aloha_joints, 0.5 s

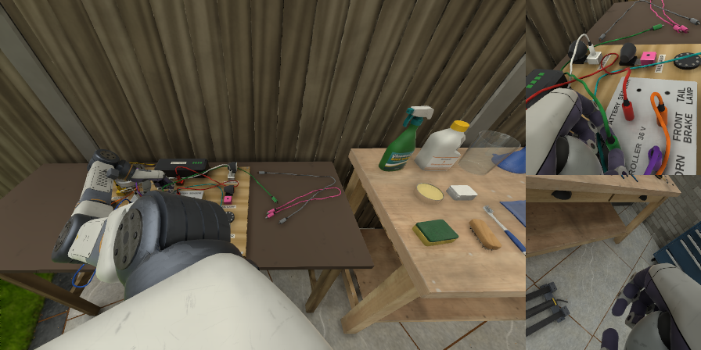R joints -46 70 67 124 79 -79 16, 392 -472 1092, 0 0 -100, 100 0 0, 6, tips 18 32 106, 18 62 108, 7 44 74, -10 40 66, -22 39 59. L joints -45 38 82 55 95 -98 -67, 41 688 861, 11 -40 -91, -99 -10 -7, 1, tips 20 -36 106, 18 -59 109, 6 -45 63, -10 -43 56, -22 -42 51. Torso joints 732. Base. Head 58 43. Camera 93 69 1448, 38 62 -69, 85 -52 0
[-0.783, 0.665, 1.433, 0.968, 1.662, -1.717, -1.170, 0.01, 0.020, -0.036, 0.106, 0.018, -0.059, 0.109, 0.006, -0.045, 0.063, -0.010, -0.043, 0.056, -0.022, -0.042, 0.051, -0.796, 1.217, 1.178, 2.169, 1.376, -1.378, 0.272, 0.07, 0.018, 0.032, 0.106, 0.018, 0.062, 0.108, 0.007, 0.044, 0.074, -0.010, 0.040, 0.066, -0.022, 0.039, 0.059, 0.732, 0.000, 0.000, 0.000, 1.020, 0.759]

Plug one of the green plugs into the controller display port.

[-0.759, 0.682, 1.416, 0.900, 1.662, -1.721, -1.231, 0.00, 0.022, -0.065, 0.084, 0.026, -0.029, 0.084, 0.006, -0.045, 0.063, -0.010, -0.043, 0.056, -0.021, -0.042, 0.051, -0.795, 1.224, 1.177, 2.175, 1.374, -1.381, 0.284, 0.07, 0.018, 0.031, 0.106, 0.018, 0.062, 0.107, 0.007, 0.044, 0.074, -0.010, 0.040, 0.066, -0.022, 0.039, 0.059, 0.731, 0.000, 0.000, 0.000, 1.018, 0.759]
